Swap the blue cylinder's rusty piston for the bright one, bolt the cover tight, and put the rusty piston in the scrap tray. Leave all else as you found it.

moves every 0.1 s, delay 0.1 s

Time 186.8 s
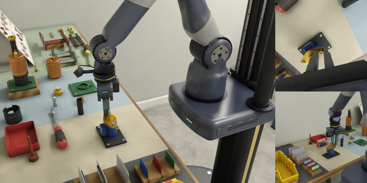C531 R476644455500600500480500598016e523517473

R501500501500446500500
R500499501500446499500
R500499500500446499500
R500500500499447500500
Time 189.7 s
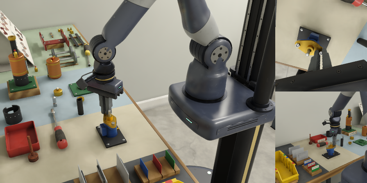C531 R476644455500600500418500557009e523517473

R502500501500554500500
R502500500500554500500
R502500500500553500500
R502500500500553499500
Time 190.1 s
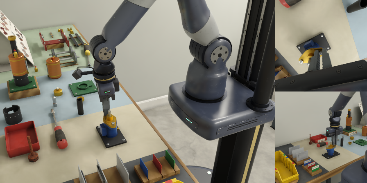C531 R475644455499600500484500599009e523517473

R502500500500554499500
R502500500500553500500
R502500500500554500500
R502500500500554500500
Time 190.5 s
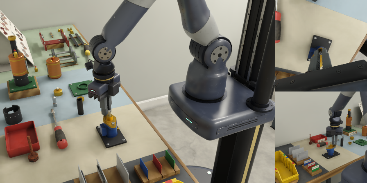C531 R475644456500600500561500580009e523517473

R502500499500554500500
R502500499500553500500
R501500499500553500500
R501500499500553500500
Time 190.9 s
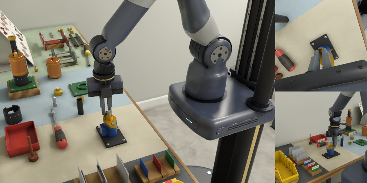C531 R476644456500600500599500512009e523517473

R501500499500555500500
R501500499500554500500
R501500499500553500500
R501500499500550501510
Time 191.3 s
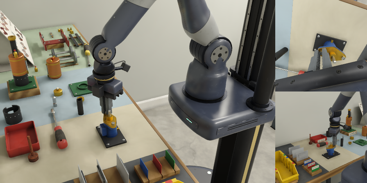C531 R476644456500600500577500436009e523518473

R500500499500531501507
R500500500500512500500
hold
R500499501500496500500
